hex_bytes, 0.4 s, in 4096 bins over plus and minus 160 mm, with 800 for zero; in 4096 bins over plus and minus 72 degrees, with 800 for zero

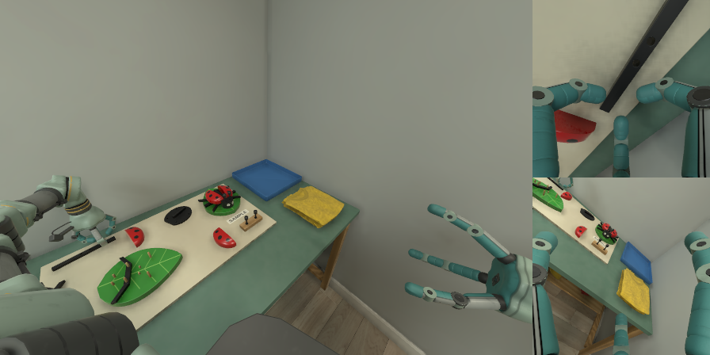R 294 294 210, -75 12 65, 63 -18 76, 142, tips 0 -82 147, 71 41 147, -71 41 147. L -619 555 446, 0 100 0, -95 0 -32, 37, tips 0 26 133, 23 -13 133, -23 -13 132. Base. Camera 586, 0 53 85, 100 0 0

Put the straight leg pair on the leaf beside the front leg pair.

8008008008008008000008008008008008008008008008008027FA8EA800800800D958007C28007B382A80184A82C7FD800800800
